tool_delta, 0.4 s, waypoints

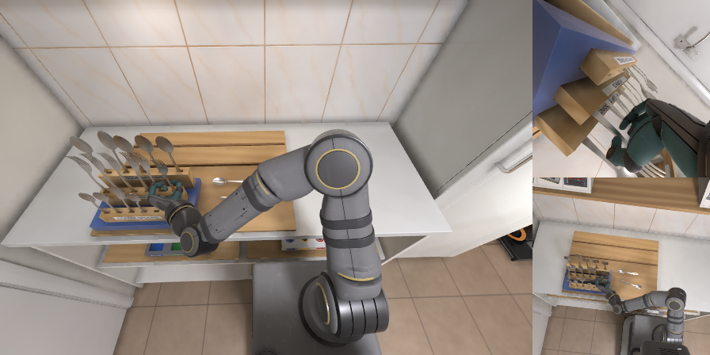R -264 453 333, -11 6 99, -99 2 -11, 7, tips 15 26 90, 15 53 92, 5 37 61. Base. Head -2 53. Camera 596, 0 80 60, 100 0 0

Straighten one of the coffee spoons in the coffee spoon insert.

R501501478500500500501t500500500i500500500m500500500 B500500500
